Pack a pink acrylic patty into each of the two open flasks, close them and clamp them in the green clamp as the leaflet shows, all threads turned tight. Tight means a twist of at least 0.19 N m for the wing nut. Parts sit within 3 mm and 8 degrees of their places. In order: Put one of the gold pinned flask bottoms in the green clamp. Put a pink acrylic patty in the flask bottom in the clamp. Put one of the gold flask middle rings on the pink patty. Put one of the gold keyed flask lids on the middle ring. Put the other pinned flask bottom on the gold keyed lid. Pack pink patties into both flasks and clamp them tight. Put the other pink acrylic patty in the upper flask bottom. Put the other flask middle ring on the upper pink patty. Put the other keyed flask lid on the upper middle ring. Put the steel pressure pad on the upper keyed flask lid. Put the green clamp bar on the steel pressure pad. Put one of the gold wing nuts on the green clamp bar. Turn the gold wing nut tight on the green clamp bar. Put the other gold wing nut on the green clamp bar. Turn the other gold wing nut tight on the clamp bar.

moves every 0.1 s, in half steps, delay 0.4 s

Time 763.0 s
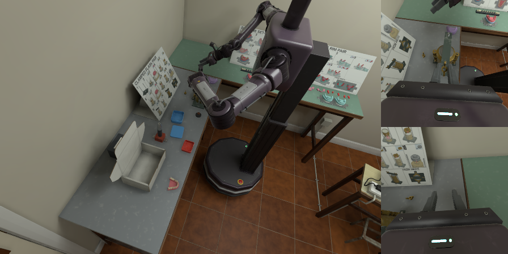C551 R535720574426564519525500597038e636633608 L534710498519571568596500473015e543642381

hold
hold
L503500503
L504500507
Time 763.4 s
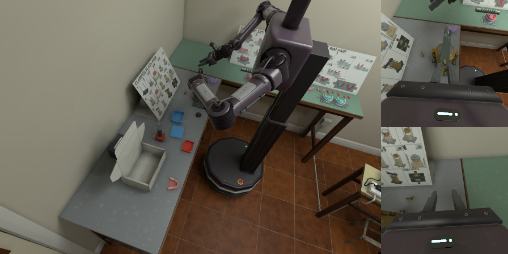C551 R535720574426564519525500597038e636633608 L534713498519570569596501473015e543643381

L504500509
L504498509
L505498510
L506500508
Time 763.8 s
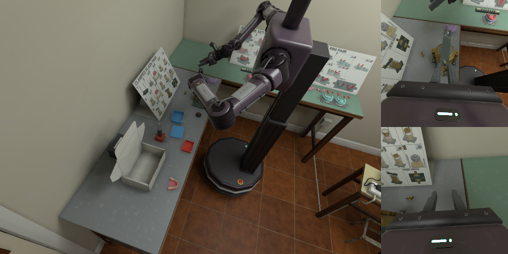C551 R535720574426564519525500597038e636633608 L534713499519570568596500473015e542643382

L506500508
L505500510
L504500509
L504500507
